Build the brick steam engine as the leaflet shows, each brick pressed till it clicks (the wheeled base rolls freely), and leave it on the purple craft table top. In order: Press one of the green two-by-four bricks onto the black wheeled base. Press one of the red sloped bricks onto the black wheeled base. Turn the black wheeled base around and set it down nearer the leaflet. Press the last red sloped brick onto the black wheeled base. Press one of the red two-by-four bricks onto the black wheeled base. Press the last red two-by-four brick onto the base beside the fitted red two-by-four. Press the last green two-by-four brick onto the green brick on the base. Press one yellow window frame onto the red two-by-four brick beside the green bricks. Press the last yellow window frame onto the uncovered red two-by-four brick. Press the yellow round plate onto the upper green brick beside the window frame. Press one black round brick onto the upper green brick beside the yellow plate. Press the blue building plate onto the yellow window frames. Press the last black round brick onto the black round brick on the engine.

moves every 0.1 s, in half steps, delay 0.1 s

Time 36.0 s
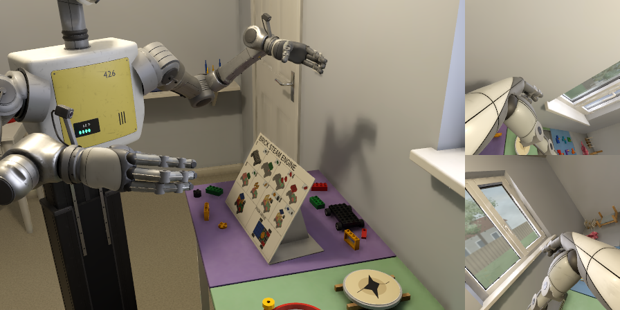C524 R472580432584525547552483416104t509490633i525612635m507613635r489613631e344622431 L552575602512516402403479485104t509510633i525388635m506387635r489387631e463619681

hold
hold
hold
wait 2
L502480509504494499500
L507460519508486500500
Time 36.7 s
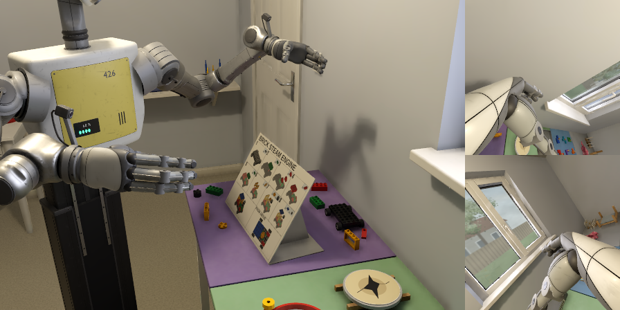C524 R472581432584525547552483416104t509490633i525612635m507613635r489613631e344622431 L552575602513516402403479484104t509510633i525388635m506387635r489387631e464617681

L515440529514480502500
L519428537516476503500
L527426545516472503500
L533436553518472503500
L537464559517472505500e524452505
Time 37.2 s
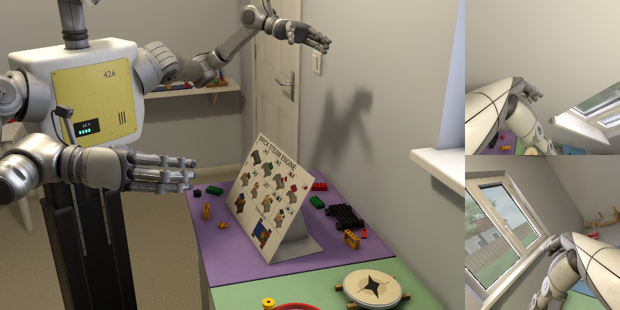C524 R472580432584525547552483416104t509490633i525612635m507613635r489613631e344622431 L558561610529528409408481465104t509510633i525388635m506387635r489387631e467599688

L537500561517472507500e517482499
L530542548515472506500e498502501
L519574535515472506500e495528494
L510588522517472507500e491536495
L506592514516472509500e488518499
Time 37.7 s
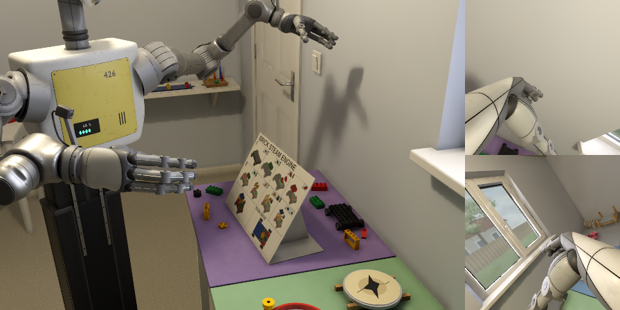C524 R472581432584525547552483416104t509490633i525612635m507613635r489613631e345622431 L568566624548543424421483441104t509510633i525388635m506387635r489387631e469595688

L503594511516472511500
L504592509514474510500
L504592509513474512500
L504594509513474512500
L503594505513474512500
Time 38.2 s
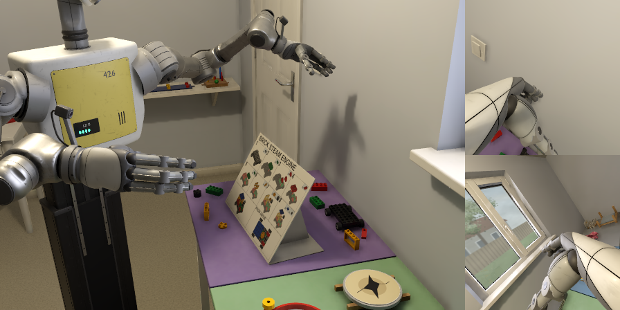C524 R472581432584525547552483416104t509490633i525612635m507613635r489613631e344622431 L571592628561556443440486421104t509510633i525388635m506387635r489387631e466598688

L503594505513474514500
L503592505513472514500
L503592503510474515500
L501594502510474515500e546492486
L503594505510474515500
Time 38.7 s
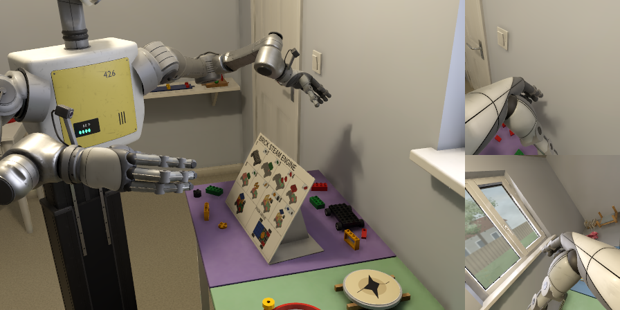C524 R472581432584525547552483416104t509490633i525612635m507613635r489613631e344622431 L572618630564568465462489408104t509510633i525388635m506387635r489387631e472599686

L503594505508474517500
L503592503506474516500e556502472
L503594503508474517500e568472472
L503594503508474517500e578456468
L503594503505474518500e582458459
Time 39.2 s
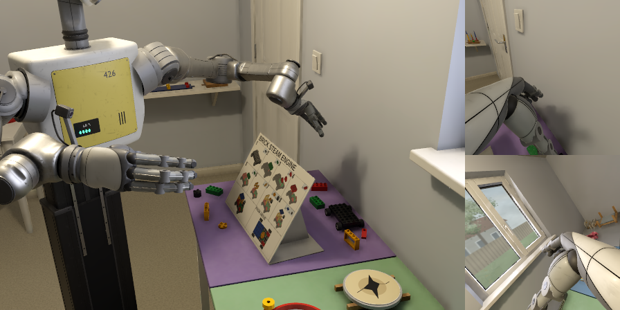C524 R472580432585525547552483416104t509490633i525612635m507613635r489613631e344621431 L574647632559580488489493401104t509510633i525388635m506387635r489387631e490595678

L503592505503474518500e578470454
L504592507503474518500e566498450
L504592507503474520500e554526449
L503592505501474519500e542548450
L503592505499474518500e533558449
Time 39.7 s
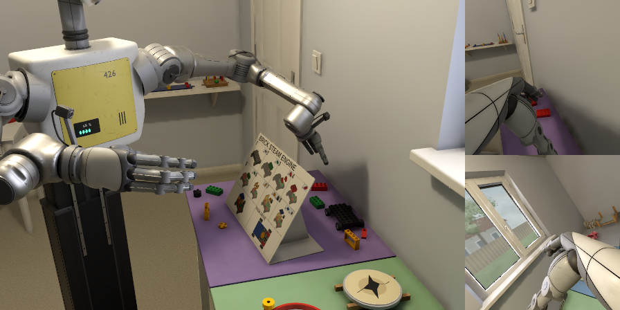C524 R472581432584525547552483416104t509490633i525612635m507613635r489613631e344622431 L576671634549587503512496401104t509510633i525388635m506387635r489387631e504594668

L503588505499476516500e529556448
L503580503500478515500
L501562502499484512500
L499546502498490508500
L498522501
